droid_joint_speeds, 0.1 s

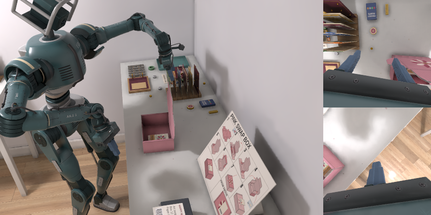R joints 95 54 -113 121 61 -66 77, 446 -213 161, 35 -1 -94, -3 -100 -1, 0. L joints 100 63 -98 107 80 -89 63, 474 339 261, 17 17 -97, 35 -93 -11, 82. Torso joints 467. Base. Camera 1059 -984 1027, -37 74 -56, 91 41 -6

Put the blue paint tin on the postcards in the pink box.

[0.00, 0.00, 0.00, 0.00, 0.01, 0.00, 0.00, 1.00, -0.18, -0.04, -0.32, -0.54, -0.40, 0.64, -0.08, 0.25, -0.002, 0.000, 0.000, 0.00]
